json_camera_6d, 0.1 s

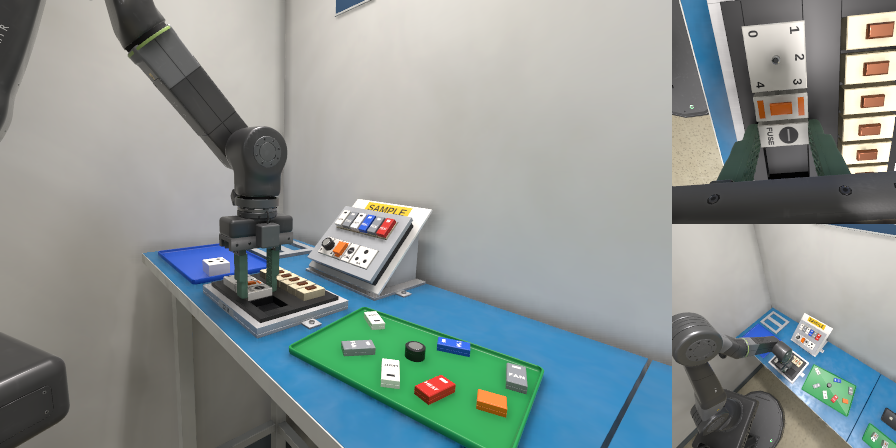R -133 106 581, -4 98 17, 76 -8 64, 43. Camera 248, 4 -98 -17
{"arm": {"position": [-0.133, 0.106, 0.581], "rotation": [-0.646, -0.155, 0.748, 0.762, -0.080, 0.642], "gripper": 0.043}}

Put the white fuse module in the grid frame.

{"arm": {"position": [-0.132, 0.107, 0.581], "rotation": [-0.646, -0.155, 0.748, 0.763, -0.083, 0.642], "gripper": 0.033}}
